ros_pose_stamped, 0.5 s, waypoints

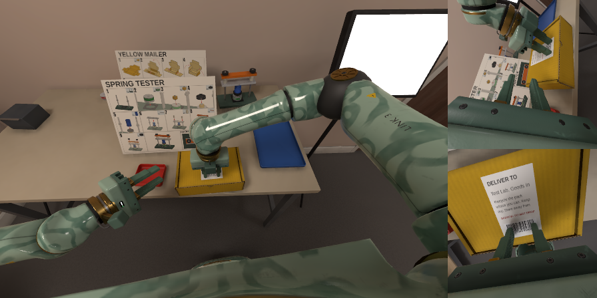R 410 -11 83, 0 0 -100, -5 -100 0, 35. L 377 147 174, 66 -70 -27, -36 2 -93, 30. Base. Head -9 53. Camera 131 -11 587, 60 -9 -80, -15 -99 0
right_pose: {position: {x: 0.4100, y: -0.0109, z: 0.0831}, orientation: {x: 1.000, y: -0.023, z: 0.002, w: 0.002}}
right_gripper: {position: 0.0347}
left_pose: {position: {x: 0.3775, y: 0.1465, z: 0.1744}, orientation: {x: -0.383, y: 0.700, z: -0.584, w: 0.149}}
left_gripper: {position: 0.0303}
base: {forward: 0.0000, left: 0.0000, turn_left: 0.000}
head: {pan: -0.150, tilt: 0.921}

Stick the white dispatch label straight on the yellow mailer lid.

right_pose: {position: {x: 0.4089, y: -0.0289, z: 0.1276}, orientation: {x: 1.000, y: -0.023, z: -0.002, w: -0.007}}
right_gripper: {position: 0.0350}
left_pose: {position: {x: 0.3787, y: 0.1465, z: 0.1748}, orientation: {x: -0.383, y: 0.700, z: -0.584, w: 0.149}}
